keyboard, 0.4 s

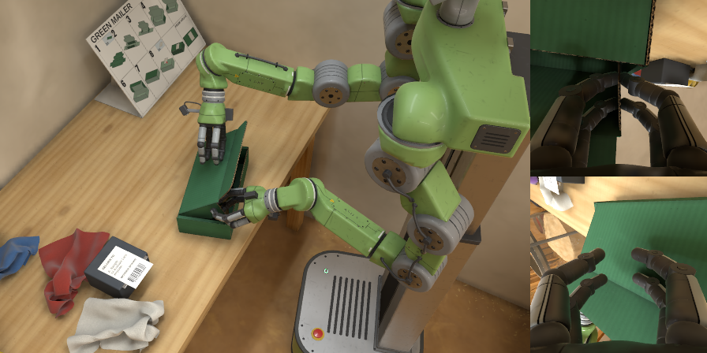R -116 1120 933, -3 79 -62, 14 61 78, 31, tips 19 -23 147, 18 23 147, -18 26 147, -18 -24 146. L -95 1187 807, -88 46 11, -7 9 -99, 0, tips 18 6 146, 18 -6 145, -18 -4 145, -18 8 144. Base. Camera 2113, 2 79 61, 100 -2 0

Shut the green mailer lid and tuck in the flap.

R> d4 s4 k2 x1 middle 0 -2 0 L> thumb 0 26 17 index -1 -40 39 middle -1 -34 26 ring -1 30 20
